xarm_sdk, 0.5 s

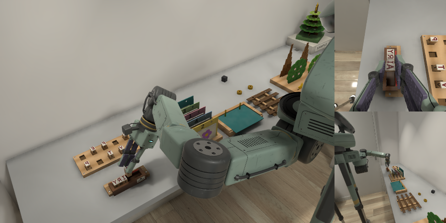R 660 249 87, 20 57 -80, 94 -34 0, 21. Base. Camera 115 677 814, 51 -61 -61, -79 -60 -6
arm.set_servo_cartesian([659.5, 249.4, 87.4, 179.9, -37.0, 70.3])
arm.set_gripper_position(149)
base.move(0.0, 0.0, 0.0)

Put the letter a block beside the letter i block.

arm.set_servo_cartesian([661.3, 250.3, 58.2, 180.0, -36.5, 69.7])
arm.set_gripper_position(109)
base.move(-0.1, 0.3, 0.0)
